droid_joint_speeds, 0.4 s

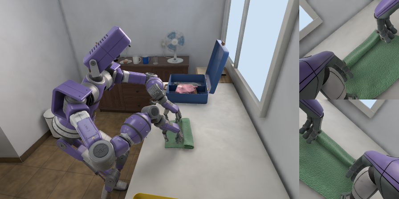R joints 96 43 -68 116 45 -77 52, 538 -92 33, 1 0 -100, 96 28 0, 36, tips 14 22 124, 21 72 125, 4 72 126, -13 73 121. L joints 98 38 -72 119 39 -88 70, 520 70 33, -1 0 -100, -100 7 1, 38, tips 14 -20 124, 23 -72 127, 3 -73 126, -12 -70 121. Torso joints 341. Base. Camera 631 -801 690, -24 84 -49, 97 23 -7

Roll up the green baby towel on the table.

[0.00, 0.00, 0.00, 0.00, 0.00, 0.00, 0.00, 0.63, 0.000, 0.000, 0.000, 0.000, 0.000, 0.000, 0.000, 0.000, 0.000, 0.000, 0.000, 0.000, -0.02, 0.00, 0.00, 0.05, -0.04, -0.06, 0.09, 0.61, 0.002, -0.002, 0.000, -0.005, 0.003, -0.003, 0.002, 0.002, -0.003, 0.000, 0.000, 0.000, 0.000, 0.000, 0.000, 0.000]
